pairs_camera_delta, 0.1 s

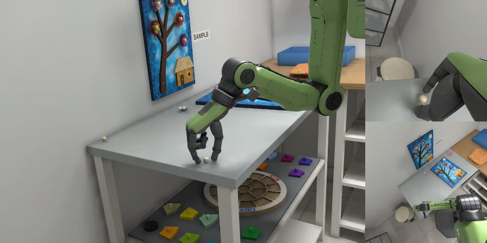R 57 88 862, 9 94 32, -96 17 -21, 14, tips 15 26 125, 15 67 126, 7 44 74, -10 40 66. Base. Camera 379, -10 -94 -32

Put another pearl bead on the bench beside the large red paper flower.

position x=+0 y=+0 z=+0 rotation rx=-0.1 ry=+0.0 rz=-0.1 grip=-8 thumb thumb_x=+0 thumb_y=+5 thumb_z=+0 index index_x=+0 index_y=-6 index_z=+0 middle middle_x=+0 middle_y=+0 middle_z=+0 ring ring_x=+0 ring_y=+0 ring_z=+0 | base forward=+0 left=+0 turn_left=+0.0
